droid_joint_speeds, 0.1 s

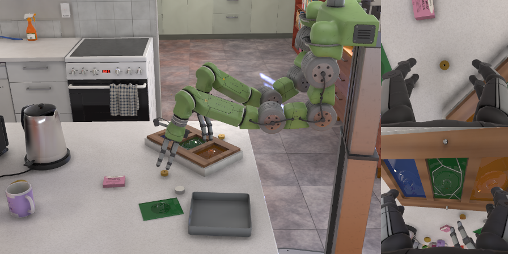R joints -28 14 38 72 127 138 12, 557 52 97, 24 12 -96, -78 61 -12, 126, tips 18 -92 135, 18 93 135, -18 92 135, -18 -92 135. L joints 7 -6 78 37 35 -108 124, 619 265 84, 35 4 -94, 11 -99 0, 110, tips 19 62 147, 18 -64 147, -18 -64 147, -18 63 147. Torso joints 776. Base. Camera 229 1769 918, 17 -89 -42, -98 -19 -1

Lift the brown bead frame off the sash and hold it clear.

[-0.01, 0.33, -0.05, -0.63, -0.26, 0.28, -0.24, 0.00, 0.000, 0.000, 0.000, 0.000, -0.024, 0.009, 0.000, -0.017, 0.010, 0.000, -0.046, -0.033, 0.01, 0.07, -0.02, -0.05, 0.05, -0.02, -0.07, 0.23, 0.002, -0.021, 0.007, 0.000, 0.043, 0.009, 0.000, 0.045, 0.009, 0.000, -0.047, 0.009, 0.000, 0.000, 0.000, 0.00]
